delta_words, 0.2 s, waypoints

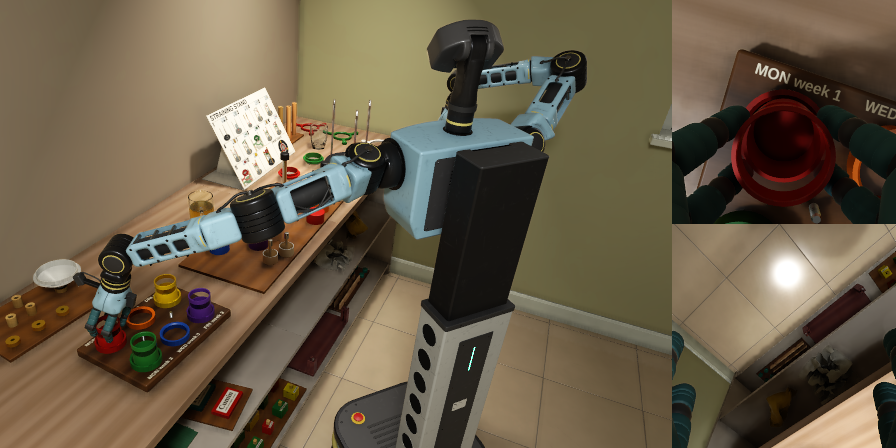R 401 643 1583, 0 100 0, -90 0 -43, 112, tips 19 -66 131, 19 66 131, -19 66 131, -19 -66 131. L -474 851 907, -28 96 4, 17 0 99, 37, tips 19 26 131, 19 -27 131, -19 -27 131, -19 27 131. Base. Camera 927, 3 51 86, 100 -6 0

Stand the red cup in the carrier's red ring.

R right 0 L up 5 open 2t500502500i500498500m500498500r500502500 B500500500
